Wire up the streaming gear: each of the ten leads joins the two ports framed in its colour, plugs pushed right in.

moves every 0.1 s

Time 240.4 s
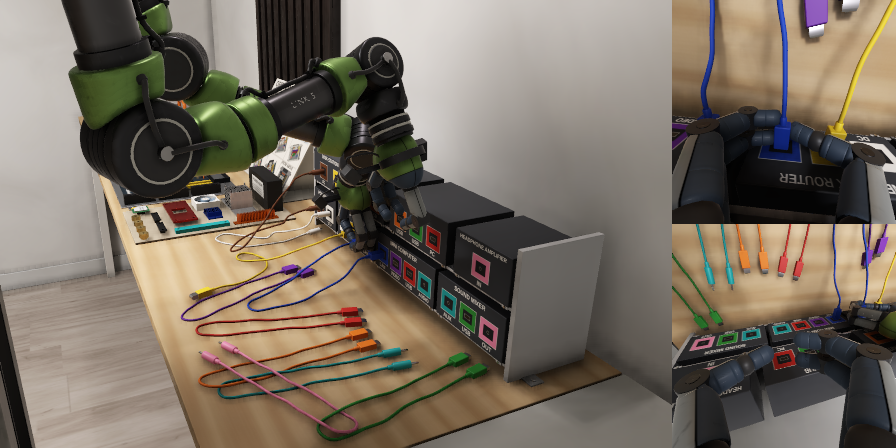C522 R529584466509595530455477586019t500482629i512518631m488518631e452539407 L514620526508600498459505591006t500511627i512489629m488486629e438529503

Lm500520488
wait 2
L503497502
L506497503500499500500
L509496504
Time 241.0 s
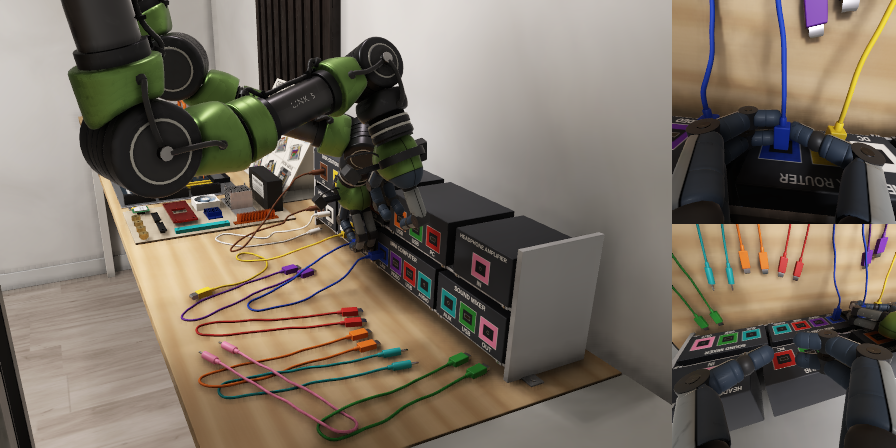C522 R528584466509595530455477586019t500482629i512518631m488518631e452539407 L514620526508600498459505591006t500511627i512489629m488487629e438529503

L512495506
L514494507
L517494508
L518493508
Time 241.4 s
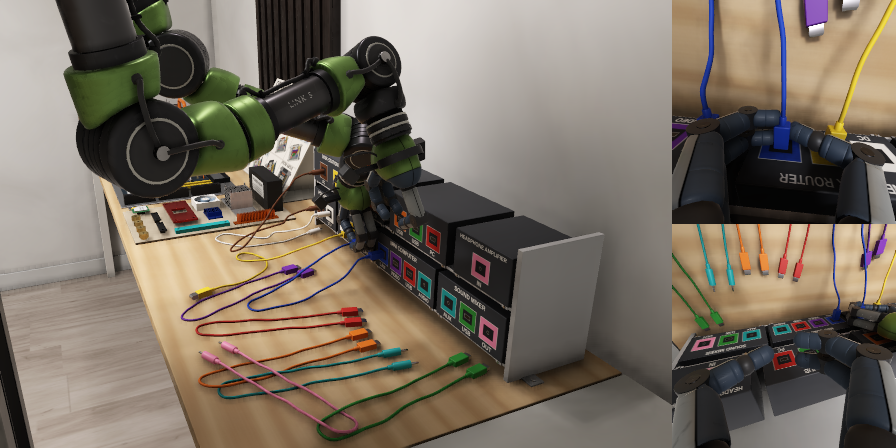C522 R528584466509595531455477586019t500482629i512518631m488518631e452539408 L514620526508600498459505591006t500511627i512489629m488486629e440528503

L519493509
hold
L519493509
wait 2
L510495504
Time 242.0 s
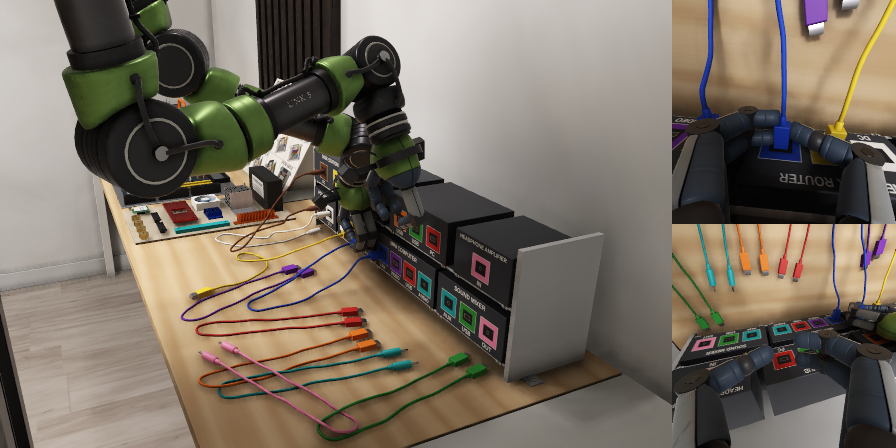C522 R528583466509595531455477586019t500482629i512518631m488518631e452539408 L514620526508600498459505591006t500511627i512489629m488486629e440528503

L502497500t500478482i500518489
L500498499t500484488i500512493m500515492
L500498499t500497498i500500499m500503499
Lt500508502i500492502m500495501
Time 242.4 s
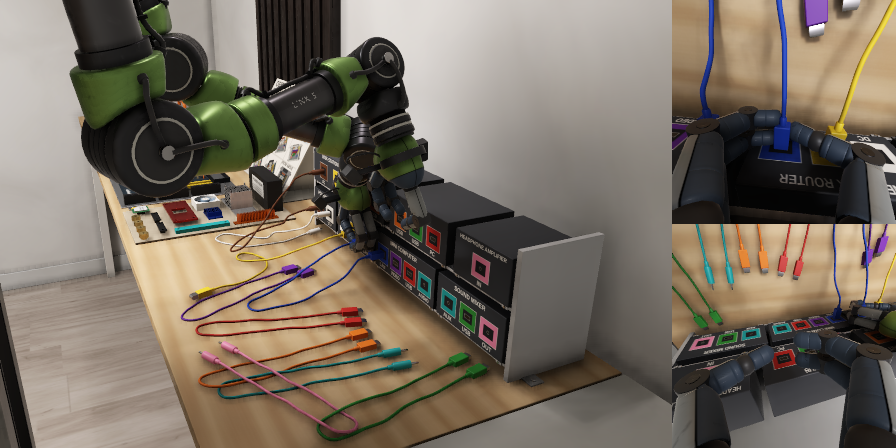C522 R529584466509595530455477586019t500482629i512518631m488518631e452539408 L514620526508600498459505591007t500512627i512489629m488486629e438529503

Lt500509503i500491502m500494502
Lt500509503i500491502m500494501
Lt500508502i500495501
Li500499500m500499500
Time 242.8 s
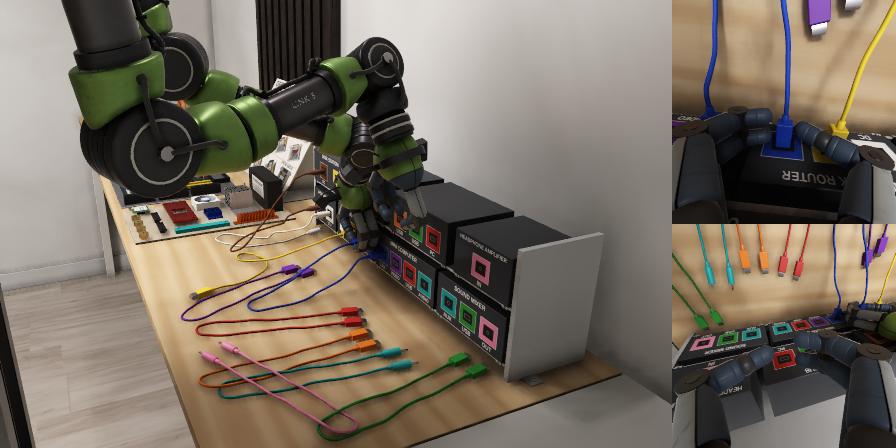C522 R529584466509595530455477586019t500482629i512518631m488518631e452539407 L515620526508600498458505591023t500520629i512480631m488480631e438529503

L498498500t500505502
L496489500
L491479499t500498501i500504500m500504500
L476470499500501501500t500495499i500505500m500505500
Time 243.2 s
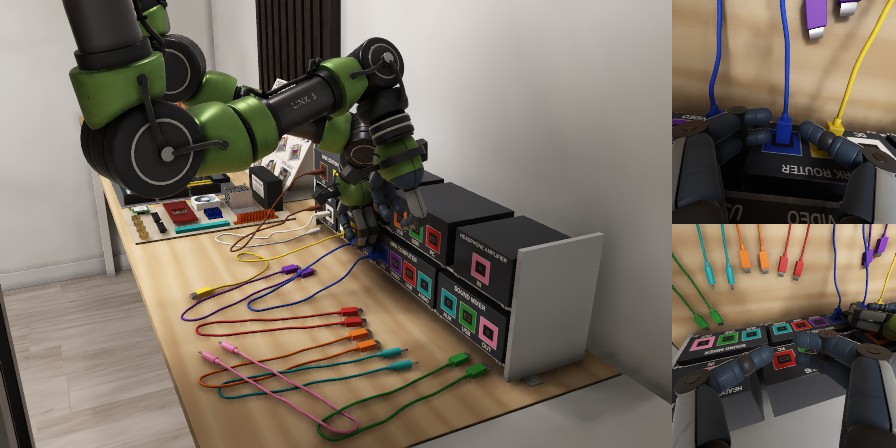C522 R529584466509595530455477586019t500482629i512518631m488518631e452539407 L514617526508600498458505591025t500523631i512481631m488481631e436530502

L460468499t500494499i500505500m500505500
L443471501501502503500t500498499i500501500m500501500
L434475502502502503500t500492496i500505498m500505498
L433480503502503503500t500497500i500501500m500501500
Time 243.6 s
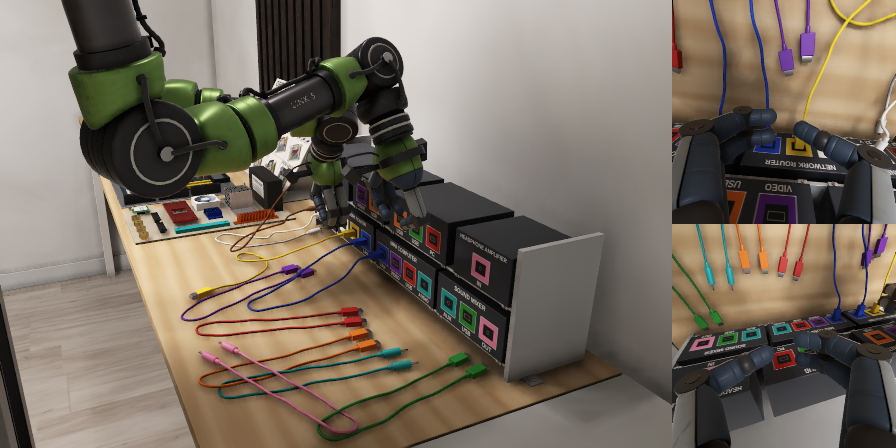C522 R528584466509595530455477586019t500482629i512518631m488518631e451539407 L501608526506600499459504591016t500518629i512485631m488485631e417537501

L439484503502502503500t500492496i500506497m500506497
L450487502t500501502i500500501m500500501
L462490502501501502500i500499501m500499501
L477494501
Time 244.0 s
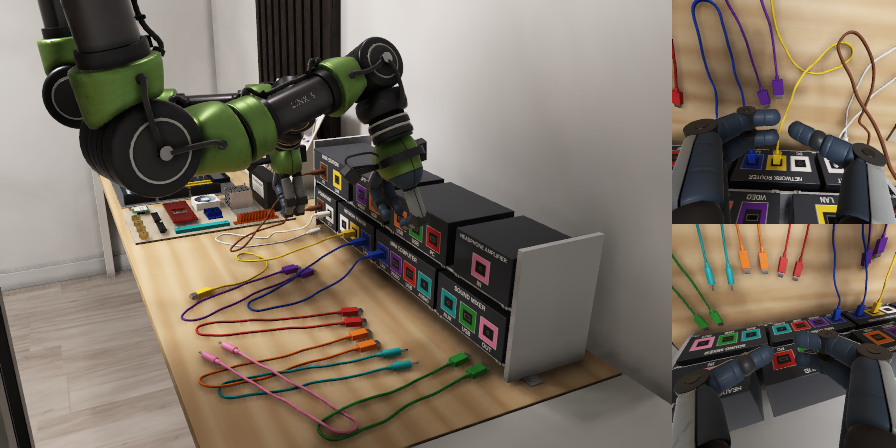C522 R528584466509595530455477586019t500482629i512518631m488518631e452539407 L479602527503600501462501592009t500514629i512487630m488488630e399540499

L488497500
hold
hold
hold
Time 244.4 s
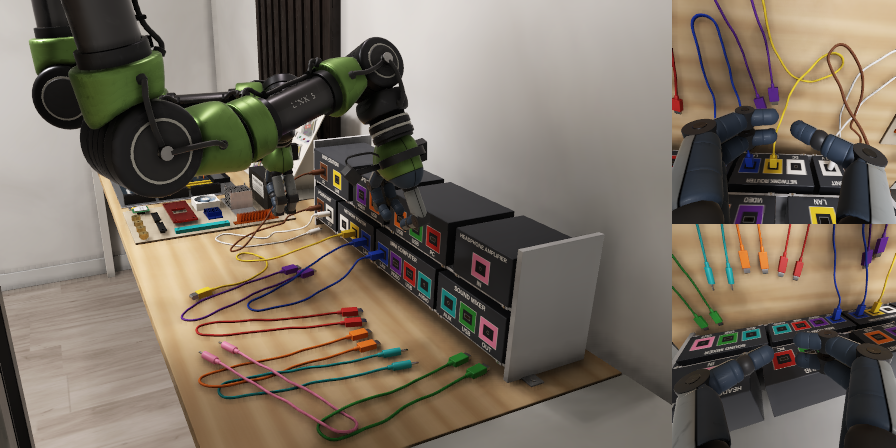C522 R529584466509595530455477586019t500482629i512518631m488518631e452539408 L477601527503600501462500592012t500515630i512486630m488486630e396540498

B500502500
B500509500
B500523500
B500538501
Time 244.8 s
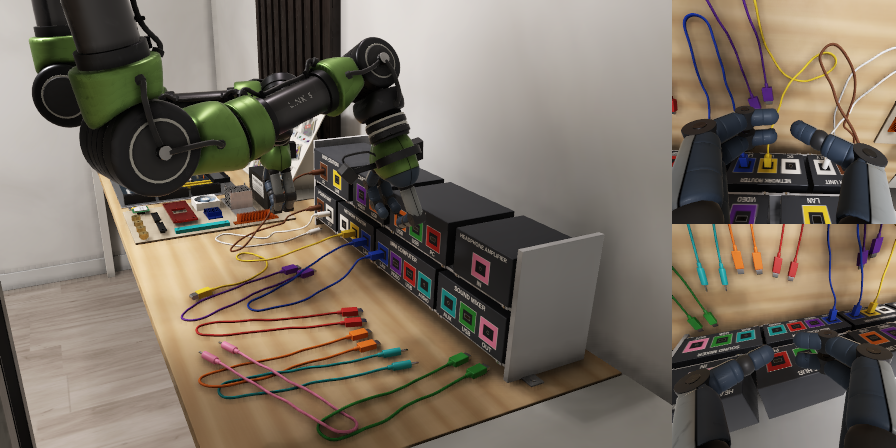C522 R527584470508595531455476586019t500482629i512518631m488518631e450539411 L475601531502600502462499592012t500515630i512486630m488486630e395540502

B500548501
B500551501
B500548501
B500537500
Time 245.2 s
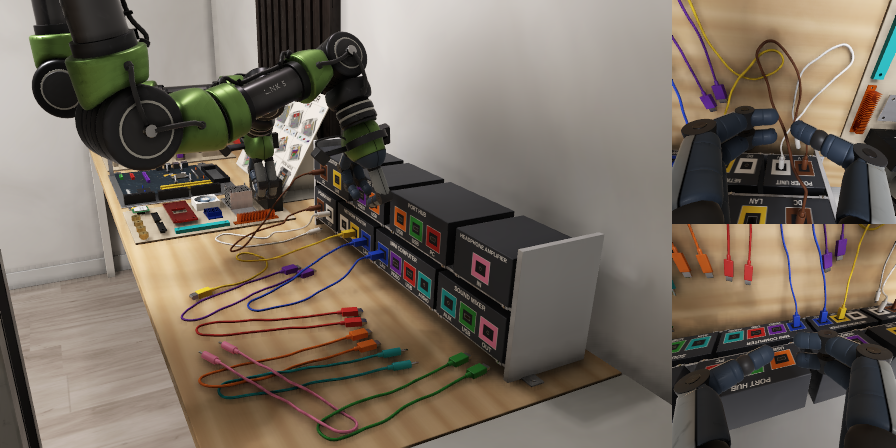C522 R517584491509595530454477586019t500482629i512518631m488518631e441539431 L465602551503600500462501592012t500515630i512486630m488486630e386540521

B500521500
hold
hold
hold
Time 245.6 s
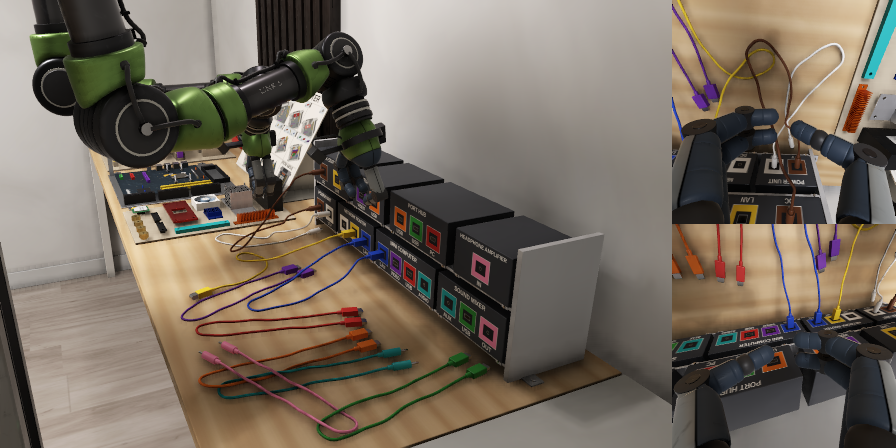C522 R516584494509595530454477586019t500482629i512518631m488518631e439539435 L464601554503600501462500592012t500515630i512486630m488486630e384540526

hold
hold
hold
hold
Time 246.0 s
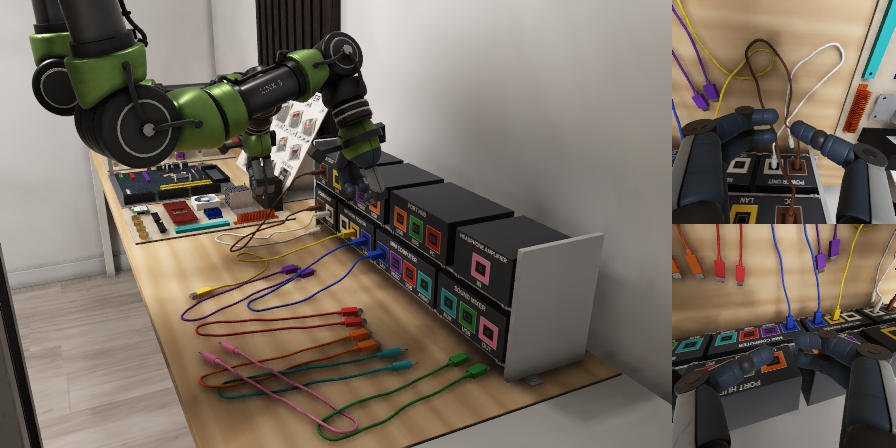C522 R516584495509595530454477586019t500482629i512518631m488518631e439539435 L464601555503600501462500592012t500515630i512486630m488486630e384540526

hold
hold
hold
hold
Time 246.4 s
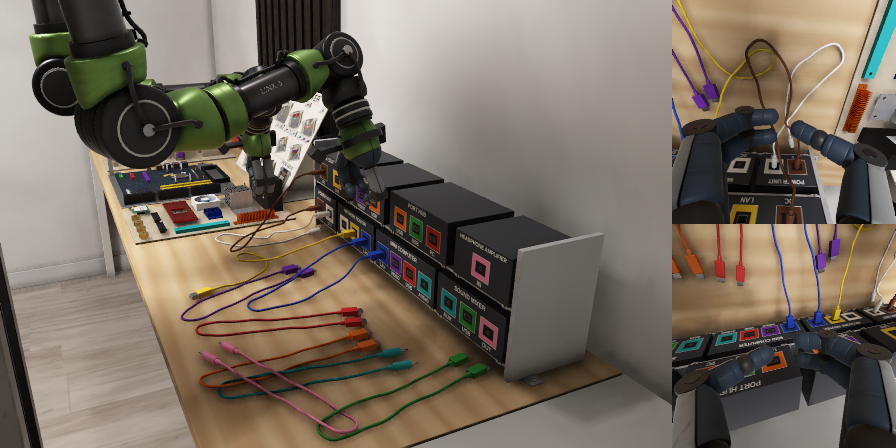C522 R516584494509595530454477586019t500482629i512518631m488518631e439539435 L464601554503600501462500592012t500515630i512486630m488486630e383540526

hold
hold
hold
hold
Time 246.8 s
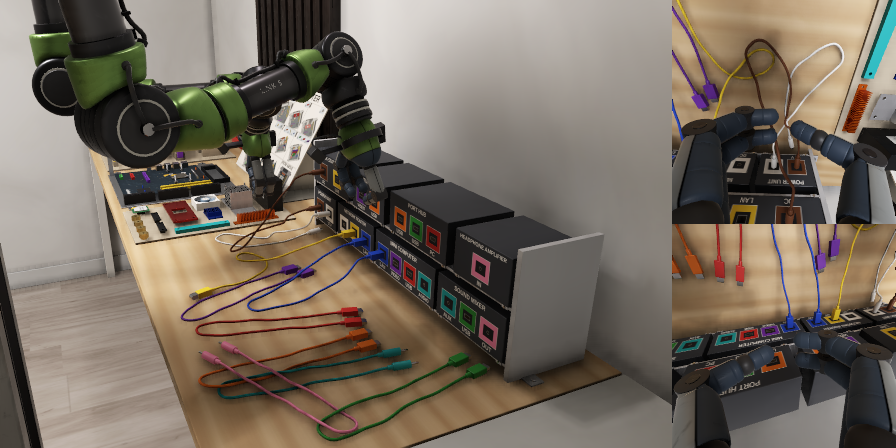C522 R516584494509595530454477586019t500482629i512518631m488518631e439539435 L464601555503600501462500592012t500515630i512486630m488486630e383540526

hold
hold
L502500495
L506501489
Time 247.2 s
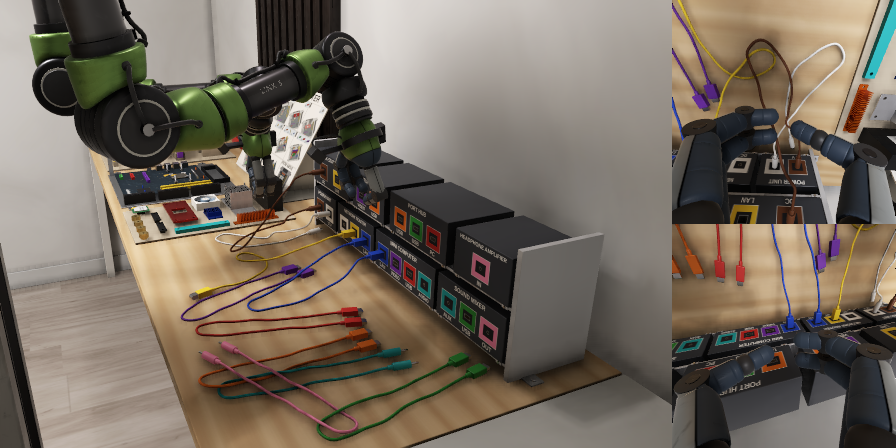C522 R516584494509595530454477586019t500482629i512518631m488518631e439539435 L464601554503600501462500592012t500515630i512486630m488486630e384540526

L511502482
L516502476
L519503472
L520504470
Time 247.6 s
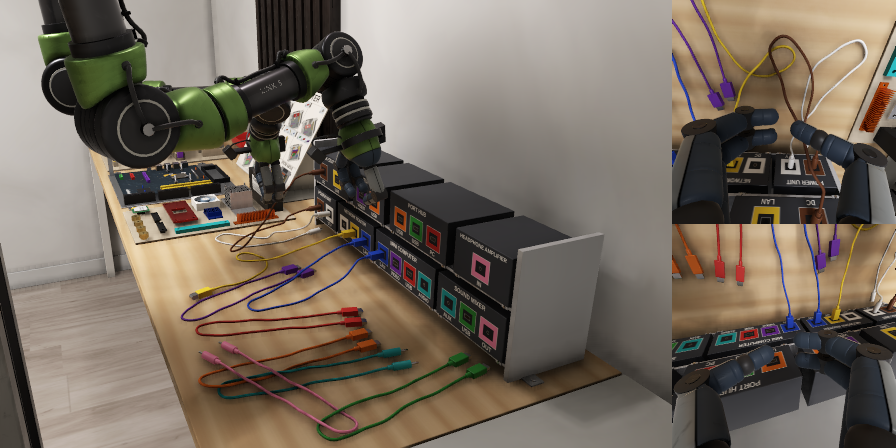C522 R516584494509595530454477586019t500482629i512518631m488518631e439539435 L470603546503600501462500592012t500515630i512486630m488486630e388540526

L518509473
L514516477
L508525486500501499500
L504531493
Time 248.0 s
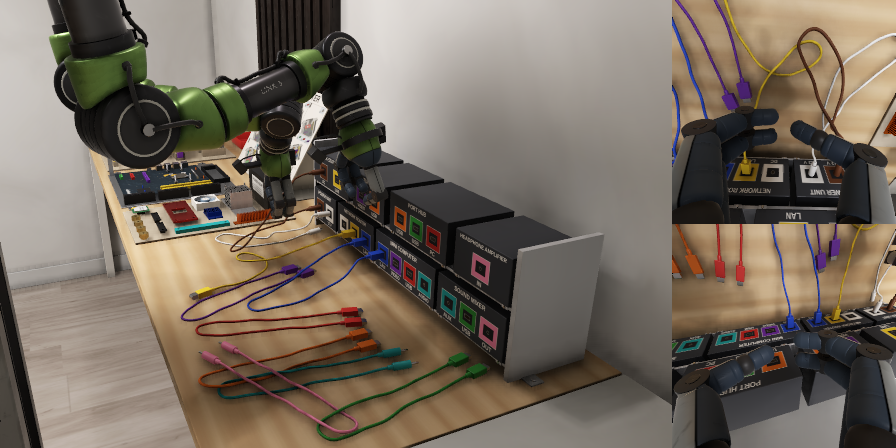C522 R516584494509595530454477586019t500482629i512518631m488518631e439539435 L475609539503600502462500593012t500515630i512486630m488486630e394539525

L500536498
L499537500
L498537500
L498535502
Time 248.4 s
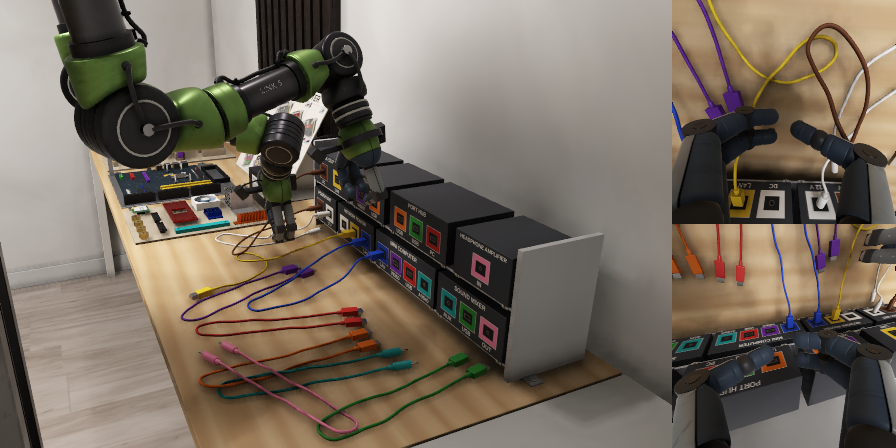C522 R516584494509595530454477586019t500482629i512518631m488518631e439539435 L475622539503600501462500593012t500515630i512486630m488486630e397539525

L493527511
L489517522
L485507530
L483502532
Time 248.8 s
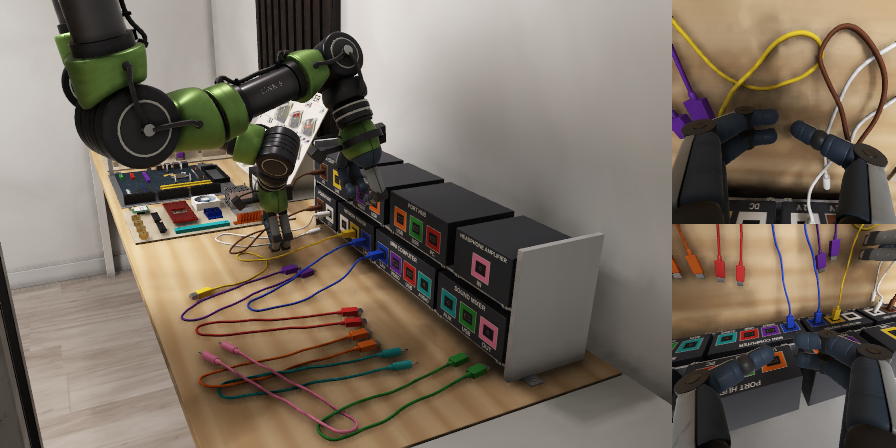C522 R516584494509595530454477586019t500482629i512518631m488518631e439539435 L471628546503600501462500593012t500515630i512486630m488486630e397539526

L483500531
L485499528
L488499522
L491500517
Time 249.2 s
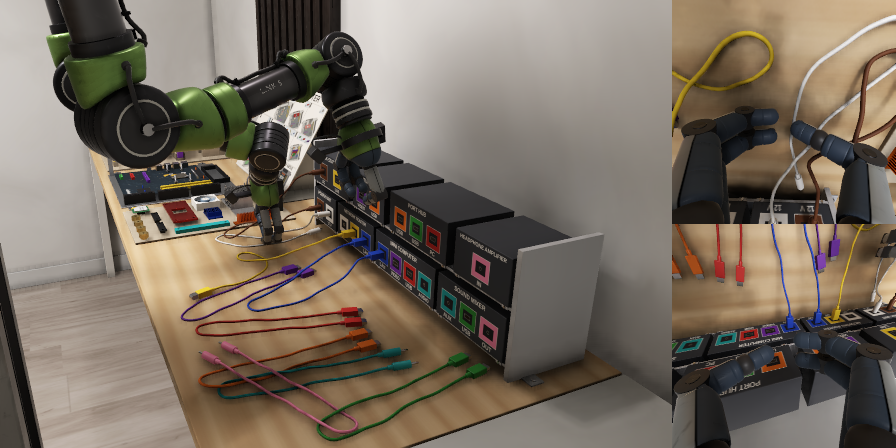C522 R516584494509595530454477586019t500482629i512518631m488518631e439539435 L467628555503600501462500593012t500515630i512486630m488486630e392539527

L494504510
L496508505
L498511501
L499511499
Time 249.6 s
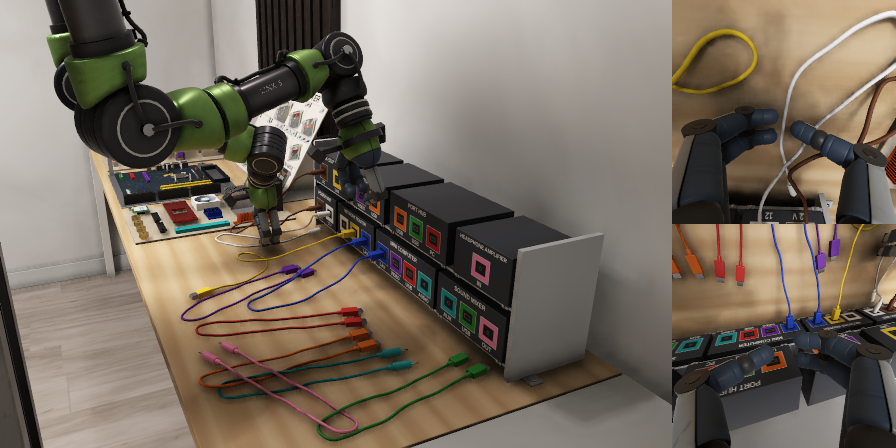C522 R516584494509595530454477586019t500482629i512518631m488518631e439539435 L465630557503600501462500593012t500515630i512486630m488486630e392539527

L500509499
L500506499
hold
hold
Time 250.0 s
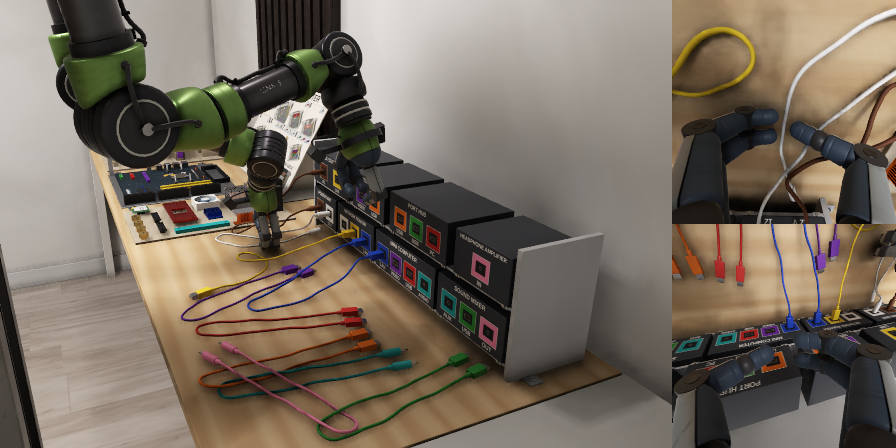C522 R516584494509595530454477586019t500482629i512518631m488518631e439539435 L466632557503600502462500593011t500514628i512486630m488486630e393539528

hold
Lt500497501i500504500m500504500
L500502499i500505500m500505500
L500501499t500497501m500505500
Lt500497501i500505500m500505500
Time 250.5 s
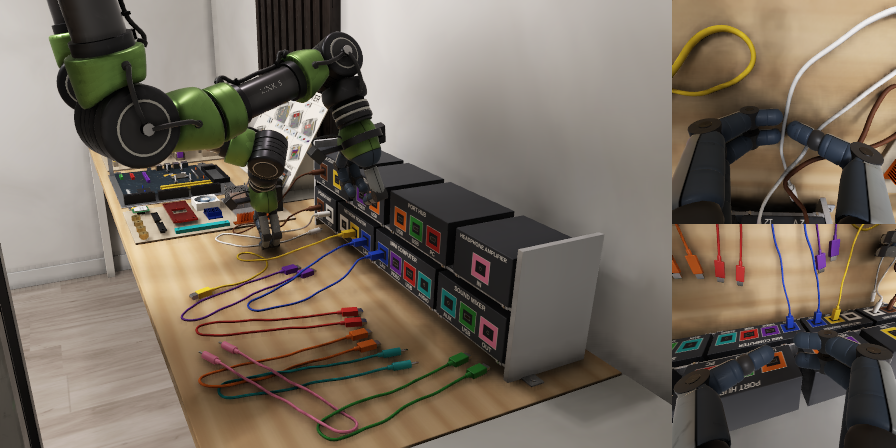C522 R516584494509595530454477586019t500482629i512518631m488518631e439539435 L466632557503600502462500593003t500511628i512491630m488491631e394539528

Lt500497501i500505500m500505500
Lt500497501i500505500m500505500
Lt500496501i500505500m500505500
Li500505500m500505500
